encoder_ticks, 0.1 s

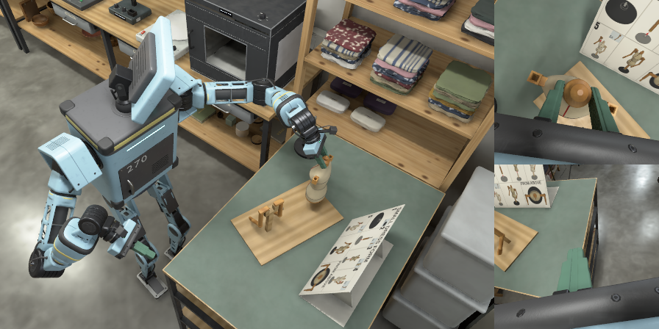R joints 37 46 -1 141 -123 90 23, 425 -260 304, 74 34 -58, 41 -91 0, 0. L joints 93 56 -64 85 -120 87 44, 601 443 299, 50 19 -85, 35 -94 -1, 34. Torso joints 506. Base. Camera 1035 -536 1534, -40 48 -78, 74 67 3
2466,2574,2037,3655,649,3075,2306,0,3112,2680,1314,3015,687,3037,2553,34,506,0,0,2048

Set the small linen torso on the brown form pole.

2464,2574,2038,3654,649,3075,2306,0,3147,2714,1331,3027,689,3097,2577,0,506,0,0,2048
